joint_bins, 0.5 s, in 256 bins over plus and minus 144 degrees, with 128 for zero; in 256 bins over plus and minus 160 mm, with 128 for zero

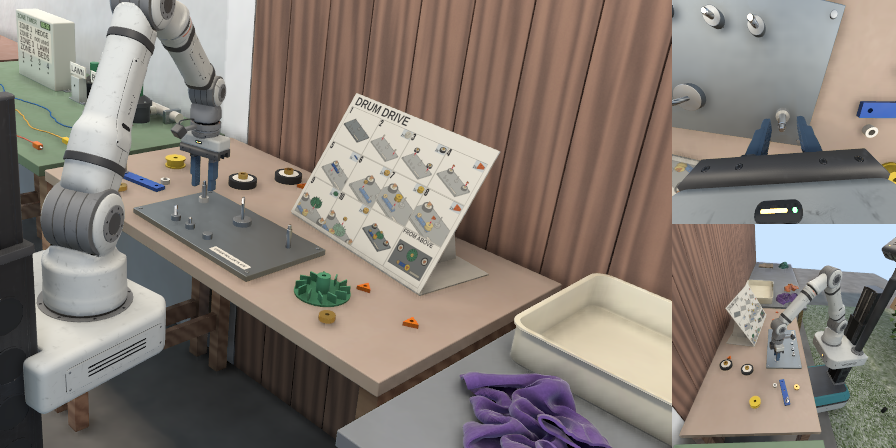R joints -19 25 108 0 47 14, 534 164 46, 0 0 -100, -9 100 0, 36. Torso joints 393. Camera -731 -1004 706, 78 49 -39, 56 -82 11

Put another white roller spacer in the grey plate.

121 132 117 128 134 136 84 128
